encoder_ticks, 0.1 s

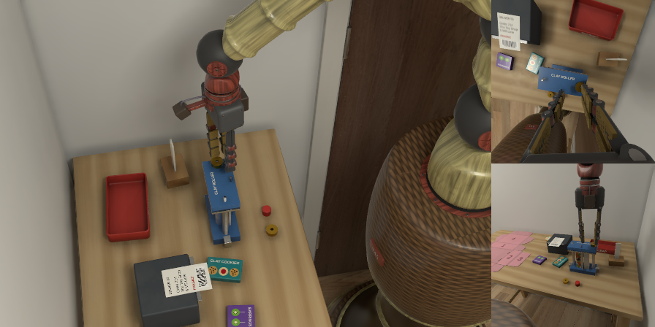R joints 25 4 32 102 0 43 150, 472 -205 182, -1 1 -100, 9 -100 -1, 37. Torso joints 249. Camera 749 713 1359, -21 -59 -78, -95 32 0
2334,2091,2411,3211,2052,2534,3749,37,249

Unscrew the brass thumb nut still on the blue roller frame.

2345,2115,2411,3189,2051,2527,3905,37,249
